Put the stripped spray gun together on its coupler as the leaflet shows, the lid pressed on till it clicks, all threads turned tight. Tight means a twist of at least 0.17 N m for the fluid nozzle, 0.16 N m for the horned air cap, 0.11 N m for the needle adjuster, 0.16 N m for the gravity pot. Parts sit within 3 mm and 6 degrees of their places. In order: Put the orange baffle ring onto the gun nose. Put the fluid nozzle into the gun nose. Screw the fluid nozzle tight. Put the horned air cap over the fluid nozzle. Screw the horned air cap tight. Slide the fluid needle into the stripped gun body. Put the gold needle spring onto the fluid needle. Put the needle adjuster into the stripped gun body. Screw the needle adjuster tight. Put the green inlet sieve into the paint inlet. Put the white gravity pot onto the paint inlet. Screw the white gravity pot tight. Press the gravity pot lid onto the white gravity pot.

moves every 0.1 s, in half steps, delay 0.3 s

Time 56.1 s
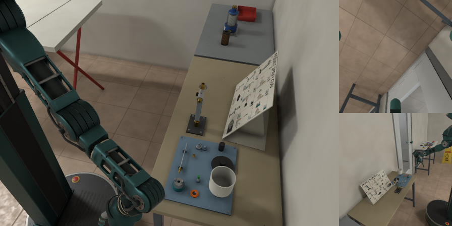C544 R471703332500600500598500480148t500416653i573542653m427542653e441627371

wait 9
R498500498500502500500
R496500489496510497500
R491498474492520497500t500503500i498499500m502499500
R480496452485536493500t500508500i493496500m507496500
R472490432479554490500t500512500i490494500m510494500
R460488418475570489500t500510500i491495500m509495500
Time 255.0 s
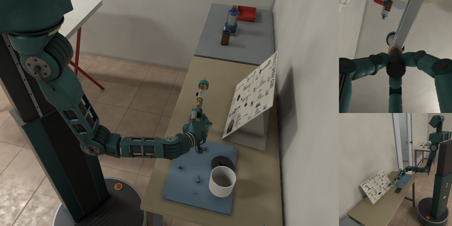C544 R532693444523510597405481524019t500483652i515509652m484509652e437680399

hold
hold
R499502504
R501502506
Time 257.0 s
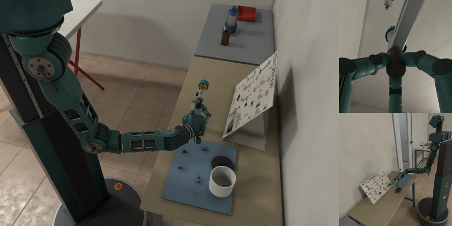C544 R534691456524503597405479524019t500483652i515509652m484509652e438680401

R499500504524502590500t500508497i488492493m510495495
R499500504526500602500i488492493m510495495
R501502504529500611500i488492493m510496496
R501502504529498611500
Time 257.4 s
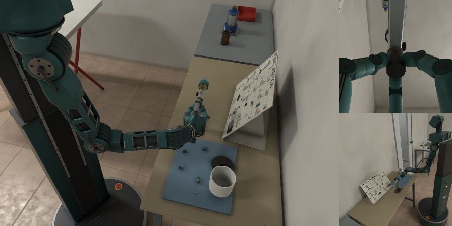C544 R534691456522502597417448520019t500482652i515509652m484509652e440679401

R502500502529498611500
R501500504529498611500
R501500504529500609500
R499500504529500609500
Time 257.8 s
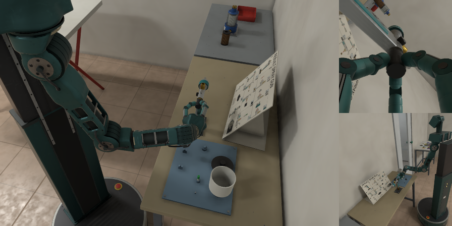C544 R534692456523500597466406508019t500483652i515509652m484509652e450676400

R499500504531498609500
R502500502531498609500t500507497i488492494m510496496
R502500502531498611500i488492493m510496495
R500500502524498600500t500505498i492494496m507497497
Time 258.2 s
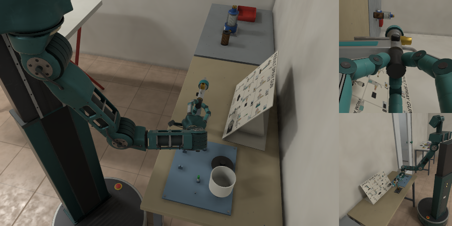C544 R534692456524497597549414485019t500483652i515509652m484509652e463671399

R500500502513498563500t500502500i497498499m502499500
R502500500497500516500t500499500i501500500m499500500
R502500502483500458500t500499500m499501500
R500500502475500414500t500498500i501501500m498501500
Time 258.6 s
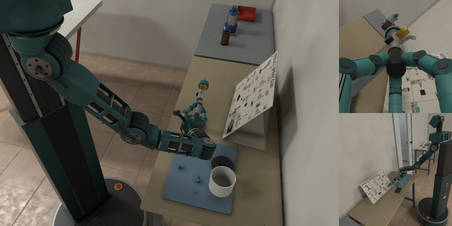C544 R533692456526497597593475474019t500483652i515509652m484509652e475663398

R500500502471500393500t500498500i502501500m497502500
R498500500469500391500t500498499m498501500
R498498500469500391500i501500499
R498498500471500391500t500499500
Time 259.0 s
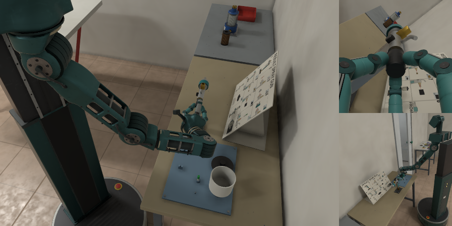C544 R534692457525500597586455477023t500480653i517510653m483510652e471666398

R500500500471500391500
R500500500471500391500m499500500
R500500500471502391500t500499500
R498500500474502400500t500503500i498499500m502499500
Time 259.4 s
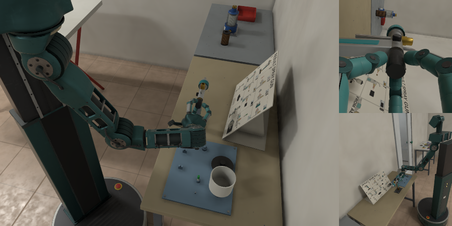C544 R534691457525500597528404493027t500478652i519511652m481511652e458673400

R498500500483502438500t500504500i497498500m504498500
Rt500504500
Rt500504500i496498500m504498500
R502502500504500511500t500501500i499500500m501499500
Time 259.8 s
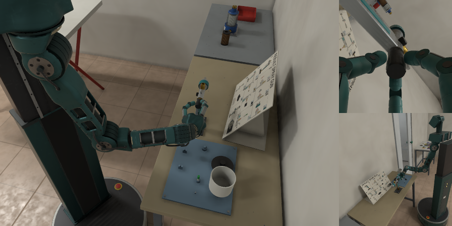C544 R534692457525501597453412512027t500478652i519511652m481511652e445678401

R500500500515500550500t500504498i495497497m505497497
R500500500525500588500t500507497i491495495m510495495
R502500500529500607500t500508496i490494495m511494494
R502502498529500611500
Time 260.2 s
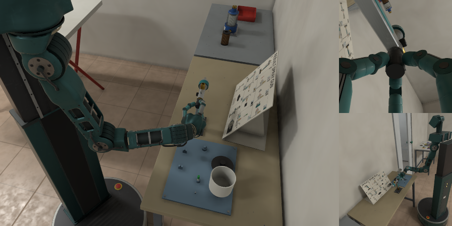C544 R534692457525501597447416514021t500482653i517510653m483510653e444679401

R500502498529500611500
R500502498529498611500
R500502498531498611500
R500502498531498611500
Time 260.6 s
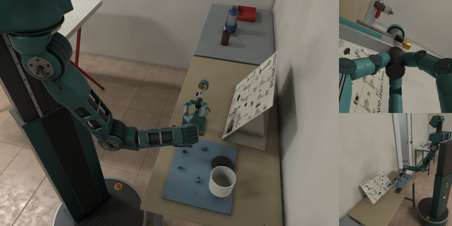C544 R534691457526500597513401496019t500482652i516509652m484509652e455675400

R500502498529500611500
R500502498526500600500t500505498i493496497m507496497
R500502498517500562500t500502499i498499499m502499499
R500502500504500513500t500499500i501500500m499500500
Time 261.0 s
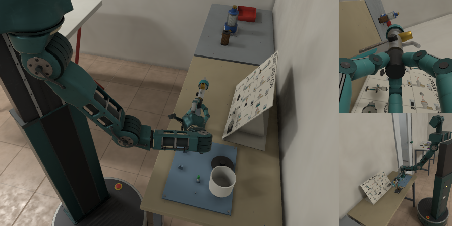C544 R534691457526500597578441479019t500482652i516509652m484509652e468668399

R500502500488500455500t500499500i501501500m499501500
R500502500477500414500t500498500i501501500m498501500
R498500500471500393500i501501500m498501500
R500500500469500389500
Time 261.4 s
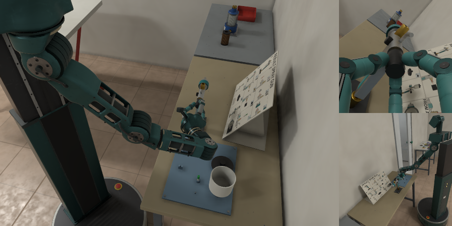C544 R534691457525500597595483475021t500481652i517510652m484509652e475663398

R500500500469500391500
R500500500471500391500t500499500
R498500500471500391500
R498498500471500391500m499500500
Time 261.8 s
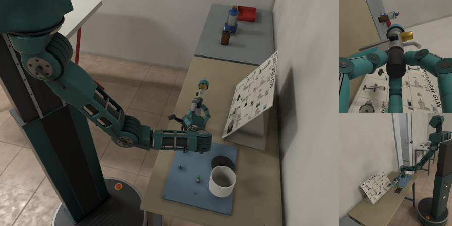C544 R534692457525500597562423484025t500479652i518511652m482510652e464670399

R498498502471500391500t500499500i501500500
R500500500474502400500t500503500i498499500m502499500
R500502500483502438500t500505500i496498500m504498500
hold
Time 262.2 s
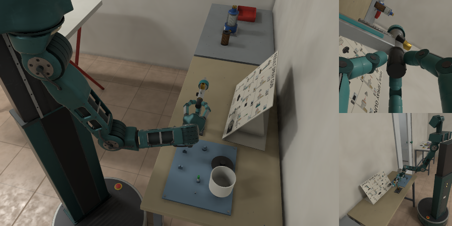C544 R534692457525500597489401503026t500478652i519511652m482511652e451676400

Rt500499500i496498500m499500500
R500500500504502513500t500503498i497498498m504498498
R500500502515500550500t500506497i493496496m508495496
R500500500525500588500t500504499i496498498m505497498
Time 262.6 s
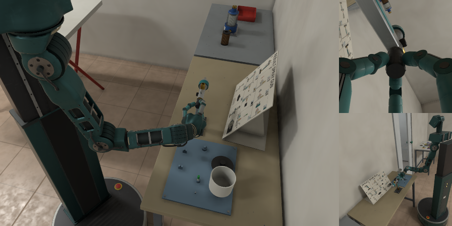C544 R534692457525501597445418515022t500481653i516509653m483510653e444679401

R500500500529500607500t500504499i496498498m505497498
R500500500529500611500t500505498i495497497m506496497
R500500500529498609500t500506497i493496496m508496496
R502500500531498609500i492495496m509495496
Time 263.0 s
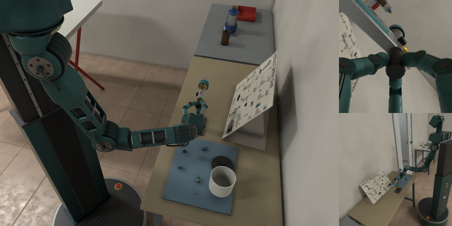C544 R534692457525500597474404507020t500482652i515509652m483510652e448677400

R502500498531498609500t500507497i491495495m510495495
R500500498529500611500i490494495
R500500498529500611500
R500500498526500600500
